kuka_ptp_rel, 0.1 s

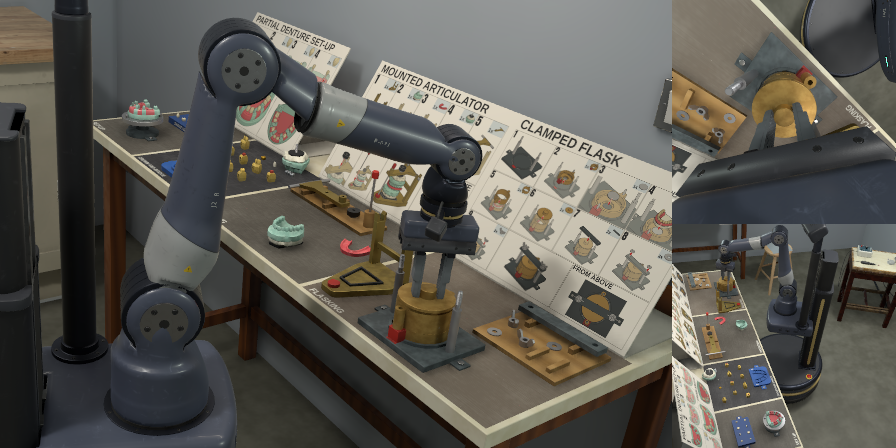R joints 0 19 86 0 75 100, 465 -2 87, -1 0 -100, -98 18 1, 27. Torso joints 361. Base. Camera -8 -1063 690, 26 88 -41, 97 -24 10

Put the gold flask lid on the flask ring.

PTP_REL {A1 0.06, A2 0.00, A3 0.08, A4 0.00, A5 -0.08, A6 -0.06}
GRIP(0.6)
